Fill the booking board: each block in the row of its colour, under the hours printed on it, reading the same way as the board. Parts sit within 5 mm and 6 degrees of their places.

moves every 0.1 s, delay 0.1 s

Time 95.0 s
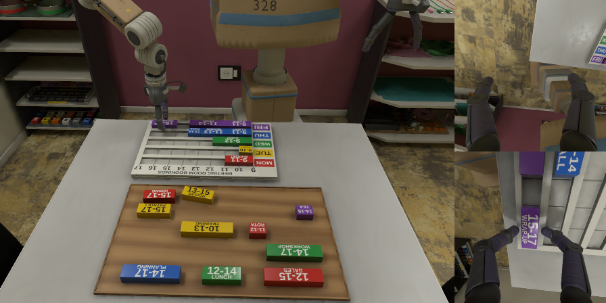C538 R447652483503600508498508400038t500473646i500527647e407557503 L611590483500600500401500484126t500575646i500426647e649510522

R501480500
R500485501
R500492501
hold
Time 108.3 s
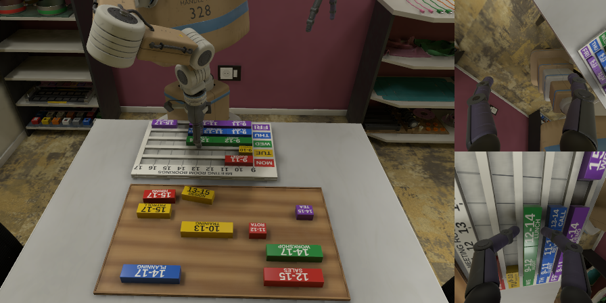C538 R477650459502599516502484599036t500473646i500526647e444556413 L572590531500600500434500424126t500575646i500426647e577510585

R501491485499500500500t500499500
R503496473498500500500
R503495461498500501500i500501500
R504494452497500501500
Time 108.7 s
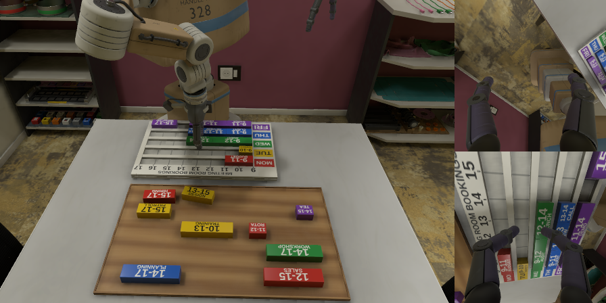C538 R479647447501599514502486599037t500473646i500526647e438553412 L572590531500600500434500424126t500575646i500426647e577510585

R505496449497500500500e489491499
R505498447496500500500
R505499444496500500500
R505499445496500500500
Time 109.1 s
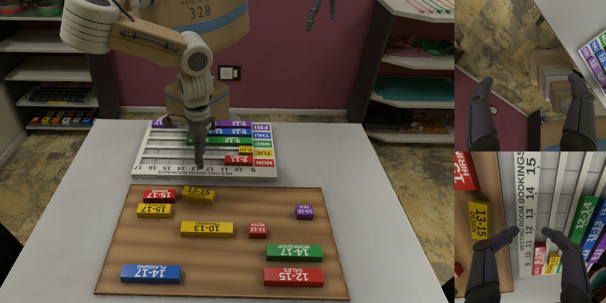C538 R482647424501599510502490599038t500473646i500527647e434551412 L572590531500600500434500424126t500575646i500426647e577510585

R505499445496500500500
R506499445495500500500
R506499446495500501500
R505500447495500501500
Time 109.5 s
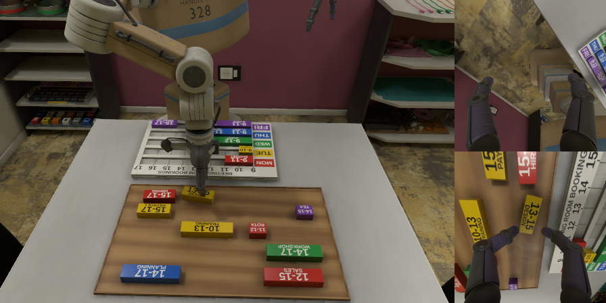C538 R485647396500600505502495600038t500473646i500527647e440551412 L572590531500600500434500424126t500575646i500426647e577510585

R505502451496500500500
R505505459496500500500
R503506469
R502505480497500500500
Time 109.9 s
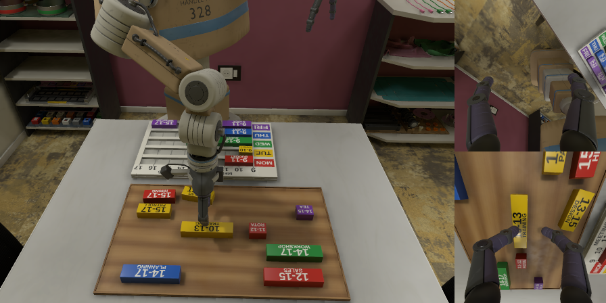C538 R487649380500600502502498600038t500473646i500527647e451555415 L572590531500600500434500424126t500575646i500426647e577510585

hold
hold
hold
hold
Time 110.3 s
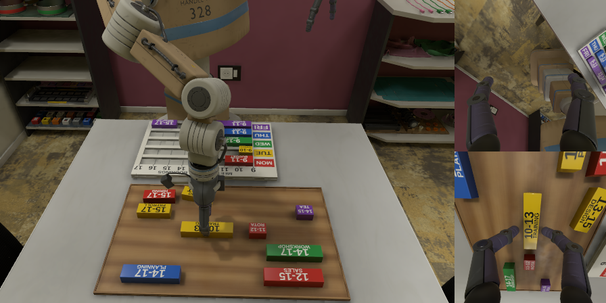C538 R487650378500600500502500600038t500473646i500527647e453556416 L572590531500600500434500424126t500575646i500426647e577510585

hold
R499499501
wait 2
R499498502
hold
R499500502t500505500i500494500
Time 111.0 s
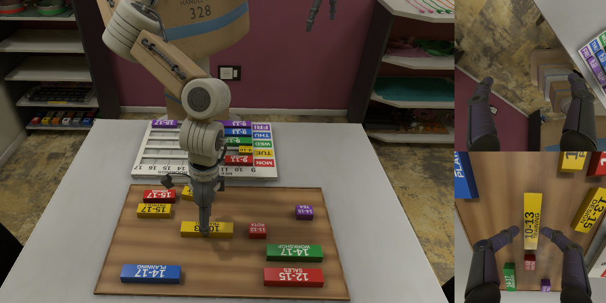C538 R487650378500600500502500600038t500473646i500527647e453556416 L572590531500600500434500424126t500575646i500426647e577510585

R499508503t500501500i500498499
R500515504500499500500t500506498i500489497
R500511503t500504500i500495500
R499503502t500503501i500497501
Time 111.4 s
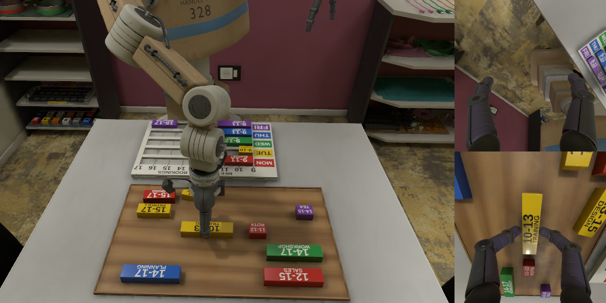C538 R487655378500600500502500600027t500477645i500521645e454560416 L572590531500600500434500424126t500575646i500426647e577510585

Rt500501500i500497499
R499497502t500508497i500486495
R499487502t500515494i500477490e502500500
R499477503e498493498
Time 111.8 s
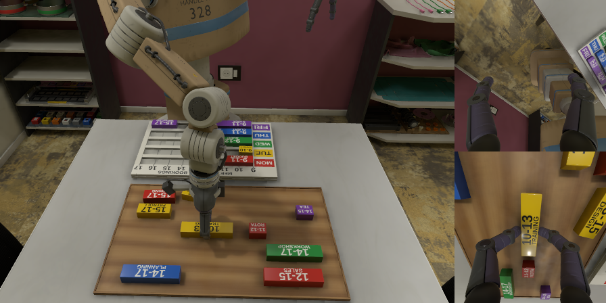C538 R487653378500600500501500600025t500478645i500519645e453559416 L572590531500600500434500424126t500575646i500426647e577510585

R499476513501500501500t500516494i500477491e493486497
R501481525502500501500
R502486536503500500500
R503490546503500500500
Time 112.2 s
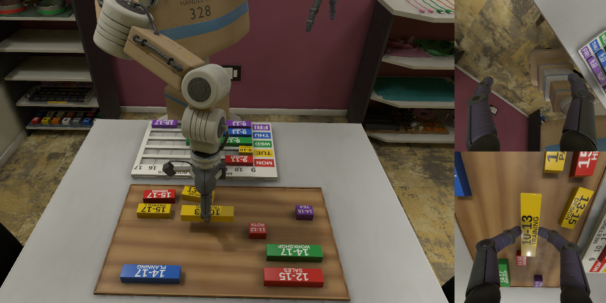C538 R488645387500600502501498600024t500478645i500519645e446553414 L572590531500600500434500424126t500575646i500426647e577510585

R503494554504500500500e486494498
R503498557504500500500
R504499559505501500500
R504499559505501500500
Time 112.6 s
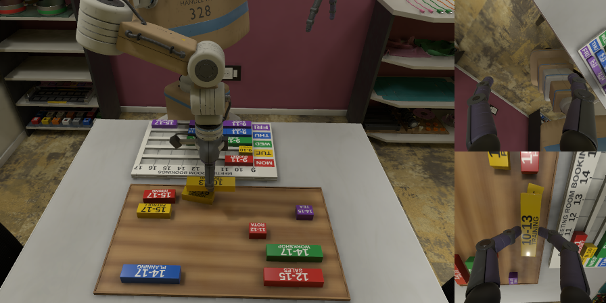C538 R489644414500600507502493600024t500478645i500519645e441552412 L572590531500600500434500424126t500575646i500426647e577510585

R504499559505500500500
R504500557505500500500
R504502555505500500500
R503504551504500500500e517507503
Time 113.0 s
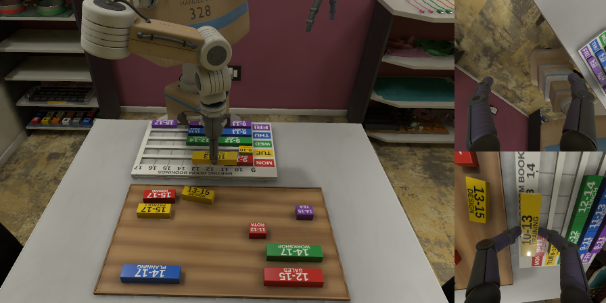C538 R490645436500599512502488599024t500478645i500519645e444555413 L572590531500600500434500424126t500575646i500426647e577510585

R502503540503500500500e515505503
R501502530503500500500e512504503
R501500516
hold
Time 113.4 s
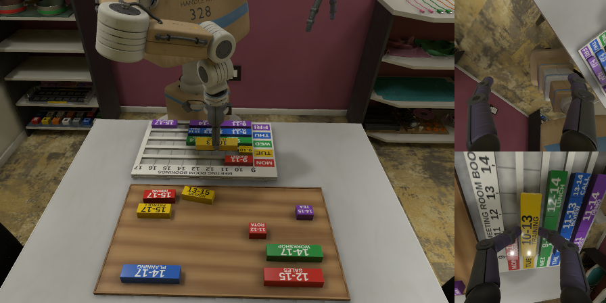C538 R491646449500599515502485599024t500478645i500519645e448556414 L572589531500600500434500424126t500575646i500426647e577509585

hold
hold
hold
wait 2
R500499499
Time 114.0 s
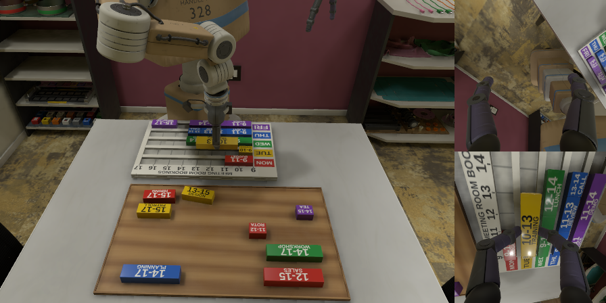C538 R491646449500599516502484599024t500478645i500519645e448556414 L572590531500600500434500424126t500575646i500426647e577510585

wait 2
R499498501
hold
R499501502
R499506503
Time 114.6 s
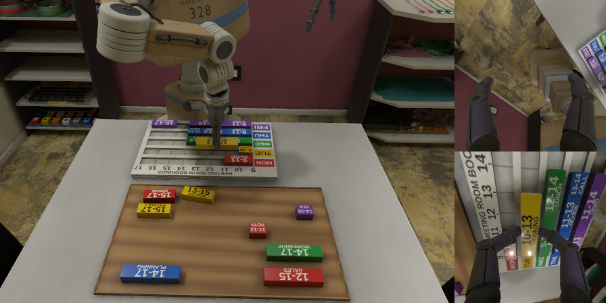C538 R491646449500599516502484599024t500478645i500519645e448557414 L572590532500600500434500424126t500575646i500426647e577510585

R499510503500499499500
R500512502
R501510500
R501506499
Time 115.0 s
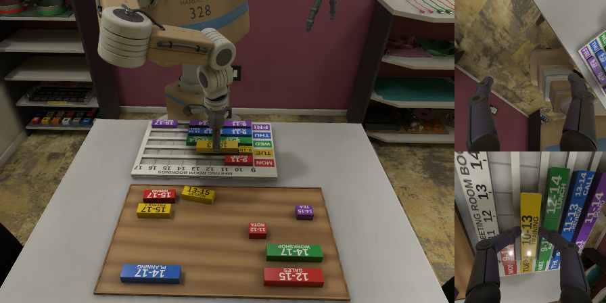C538 R491651449501599516501484599024t500478645i500519645e449560414 L572590531500600500434500424126t500575646i500426647e577510585

R501502499
R501502500
R500502501
hold
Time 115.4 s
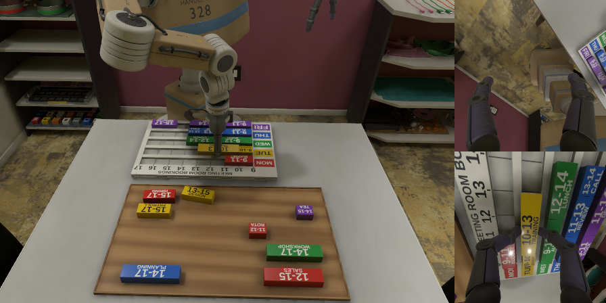C538 R492653449501599516501484599024t500478645i500519645e449561415 L572590532500600500434500424126t500575646i500426647e577510585

R499499501
hold
hold
Rt500508497i500488496
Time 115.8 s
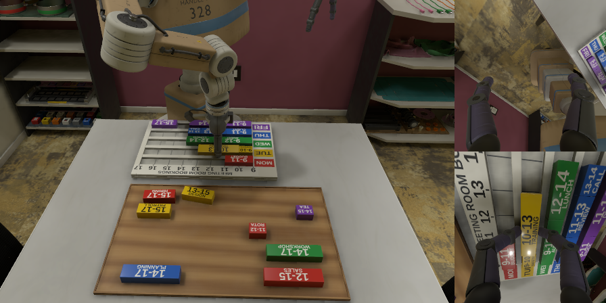C538 R492653449501599516501484599024t500478645i500519645e449561415 L572590531500600500434500424126t500575646i500426647e577510585

Rt500501500i500499500
Rt500498500i500502500
Rt500496500i500504500
hold
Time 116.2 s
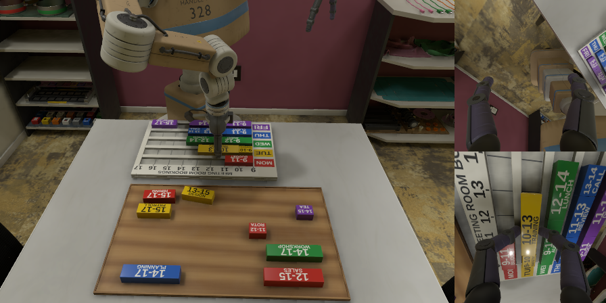C538 R492653449501599516501484599030t500475645i500522646e449561415 L572590531500600500434500424126t500575646i500426647e577510585

hold
Rt500501500i500502500
Rt500500501i500503500
R500493500t500499501
R499483499
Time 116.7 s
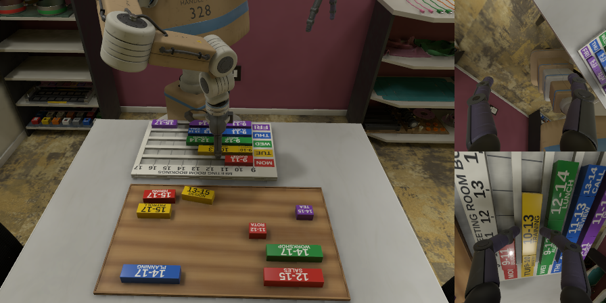C538 R492653449501599516501484599034t500474646i500525646e449560415 L572590531500600500434500424126t500575646i500426647e577510585

R497482494499501500500t500499500i500501501
R495490485498502500500i500501501
R491496474497504501500
R487495463496506501500
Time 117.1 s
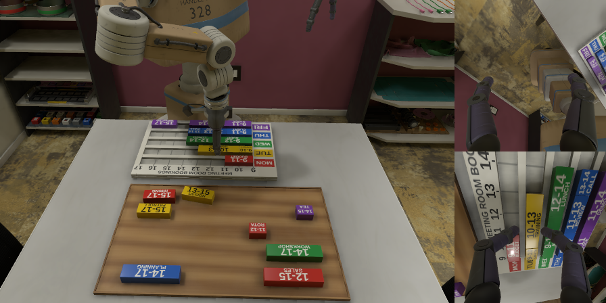C538 R491648444501599514503486599038t500473646i500527647e445557413 L572590532500600500434500424126t500575646i500426647e577510585

R485494455495507501500
R484496451494507501500e482492497
R483500450494508501500
R485503454494508501500
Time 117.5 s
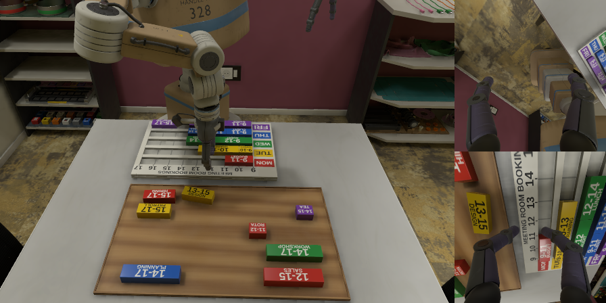C538 R485647423501600507514493599038t500473646i500527647e435554412 L572590531500600500434500424126t500575646i500426647e577510585

R487505461495506501500
R490505469496504501500
R493504481497503501500
R497501493
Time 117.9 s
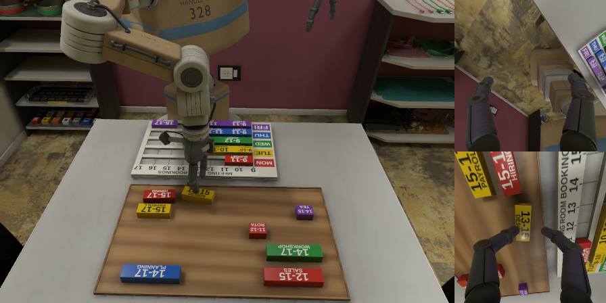C538 R480649407500600501522499597038t500473646i500527647e433555411 L572590531500600500434500424126t500575646i500426647e577510585

hold
hold
hold
hold
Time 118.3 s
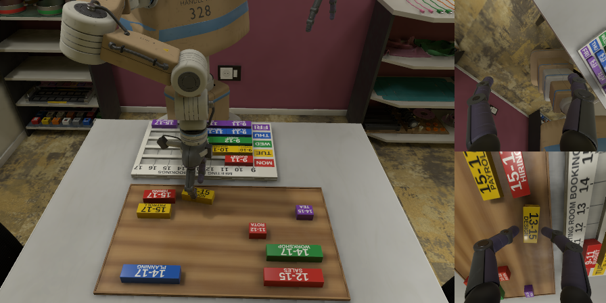C538 R480650406500600500523500597038t500473646i500527647e433556411 L572590531500600500434500424126t500575646i500426647e577510585

hold
R501498502
hold
R500498502
hold
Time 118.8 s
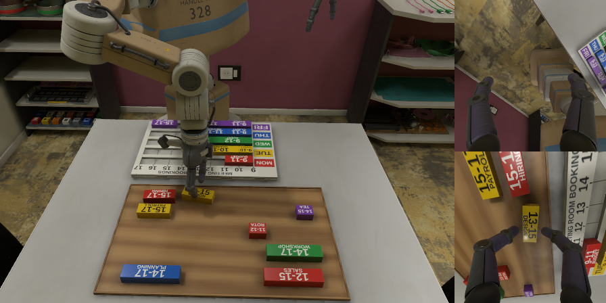C538 R480650406500600500523500597038t500473646i500527647e433555411 L572590531500600500434500424126t500575646i500426647e577510585

hold
R499509501t500505500i500494500
R499518500500499499500
R499513501t500505500i500494500
R499504501t500505500i500494500
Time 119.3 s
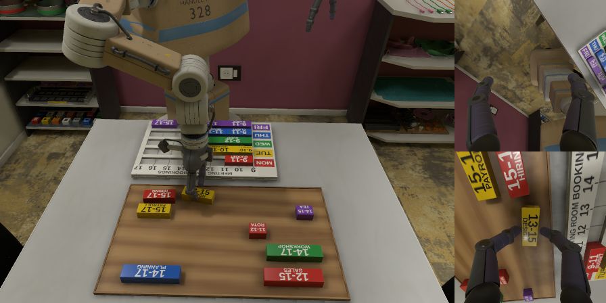C538 R480655406500600500522500598029t500477646i500522647e433558411 L572590531500600500434500424126t500575646i500426647e577510585

Rt500501500i500498499
R500497501t500507498i500489496
R500487501t500513495i500479492
R500477502499498500500t500518493i500474489
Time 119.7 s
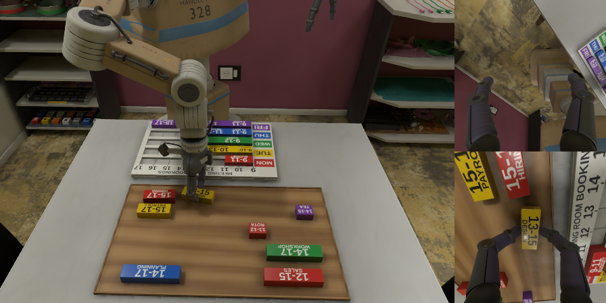C538 R480654406500600500522500598026t500478646i500520646e433557411 L572590531500600500434500424126t500575646i500426647e577510585

R498477505499491500500
R497481509499482500500t500518493e497487500
R496486514499473500500e497489499
R495490518499464501500e498492499
